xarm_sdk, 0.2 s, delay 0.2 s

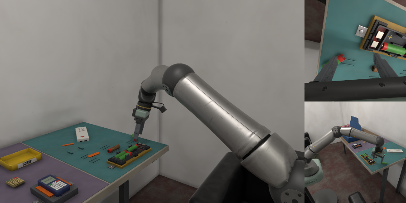R 667 -253 52, 15 18 -97, -42 90 11, 76. Base. Camera 60 512 436, 55 -80 -23, -82 -57 0
arm.set_servo_cartesian([667.4, -253.1, 51.6, 173.8, 12.4, -156.3])
arm.set_gripper_position(586)
base.move(0.0, 0.0, 0.0)

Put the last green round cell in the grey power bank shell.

arm.set_servo_cartesian([706.6, -303.1, 54.6, 180.2, 29.8, -129.6])
